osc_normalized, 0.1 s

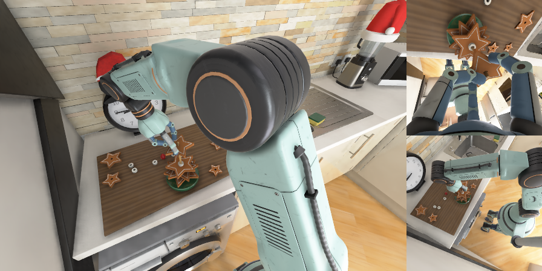R 454 74 1118, -12 -31 -94, -29 -90 33, 43, tips 0 13 125, 35 16 148, -34 15 148. Base. Camera 44 169 1539, 64 -36 -68, -49 -87 0

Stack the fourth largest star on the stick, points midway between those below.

[0.000, 0.000, -0.111, 0.000, 0.000, 0.000, 0.60, 0.000, 0.000, 0.000, 0.000, 0.000, 0.000, 0.000, 0.000, 0.000, 0.000, 0.000, 0.000]
